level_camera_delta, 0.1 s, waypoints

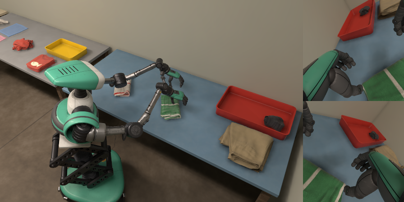R 155 1157 1216, 8 99 11, 99 -9 9, 55, tips 15 12 124, 21 82 125, 4 82 125, -12 82 122, -28 85 109. L 150 1157 1392, 10 99 -10, -99 10 2, 55, tips 15 -12 124, 21 -82 126, 4 -82 125, -13 -82 121, -28 -84 109. Base. Camera 1296, -2 68 73, 100 3 0

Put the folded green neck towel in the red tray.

R500530500500500498500t500500500i500500500m500500500r500500500 L500530500500500499499t500500500i500500500m500500500r500500500l500500500 B500500500
